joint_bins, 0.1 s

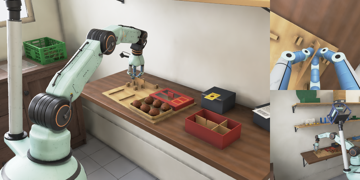R joints -20 45 50 8 69 21, 605 277 55, 2 22 -98, 100 -7 0, 1, tips 0 -11 146, 6 4 146, -7 4 145. Torso joints 138. Base. Camera -412 -925 675, 59 70 -41, 75 -66 -5

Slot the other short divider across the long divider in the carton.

128 128 128 128 128 128 0 128 128 128 128 128 128 128 128 128 128 128 128 128
